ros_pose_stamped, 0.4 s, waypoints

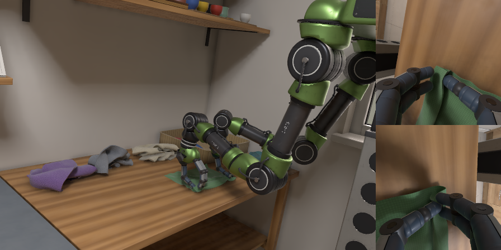R 428 4 22, -59 0 -81, -81 2 59, 0, tips 0 -5 142, 12 5 144, -12 6 145. L 430 213 25, -54 1 -84, 82 21 -53, 13, tips 0 16 145, 12 -15 146, -12 -14 147. Base. Camera -283 1156 533, 63 -74 -23, -74 -66 13
right_pose: {position: {x: 0.4284, y: 0.0044, z: 0.0218}, orientation: {x: 0.665, y: -0.680, z: -0.218, w: 0.220}}
right_gripper: {position: 0.0000}
right_thumb: {thumb_x: 0.0000, thumb_y: -0.0045, thumb_z: 0.1417}
right_index: {index_x: 0.0115, index_y: 0.0049, index_z: 0.1444}
right_middle: {middle_x: -0.0115, middle_y: 0.0064, middle_z: 0.1452}
left_pose: {position: {x: 0.4300, y: 0.2130, z: 0.0252}, orientation: {x: -0.605, y: -0.744, z: 0.176, w: 0.222}}
left_gripper: {position: 0.0132}
left_thumb: {thumb_x: 0.0000, thumb_y: 0.0158, thumb_z: 0.1452}
left_index: {index_x: 0.0115, index_y: -0.0145, index_z: 0.1464}
left_middle: {middle_x: -0.0115, middle_y: -0.0143, middle_z: 0.1466}
base: {forward: 0.0000, left: 0.0000, turn_left: 0.000}

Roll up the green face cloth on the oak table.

right_pose: {position: {x: 0.4282, y: 0.0042, z: 0.0221}, orientation: {x: 0.665, y: -0.680, z: -0.218, w: 0.221}}
right_thumb: {thumb_x: 0.0000, thumb_y: 0.0120, thumb_z: 0.1320}
right_index: {index_x: 0.0115, index_y: -0.0085, index_z: 0.1376}
right_middle: {middle_x: -0.0115, middle_y: -0.0095, middle_z: 0.1370}
left_pose: {position: {x: 0.4302, y: 0.2116, z: 0.0333}, orientation: {x: -0.616, y: -0.756, z: 0.140, w: 0.171}}
left_gripper: {position: 0.0266}
left_thumb: {thumb_x: 0.0000, thumb_y: 0.0218, thumb_z: 0.1453}
left_index: {index_x: 0.0115, index_y: -0.0221, index_z: 0.1467}
left_middle: {middle_x: -0.0115, middle_y: -0.0222, middle_z: 0.1465}
base: {forward: 0.0000, left: -0.0001, turn_left: 0.000}
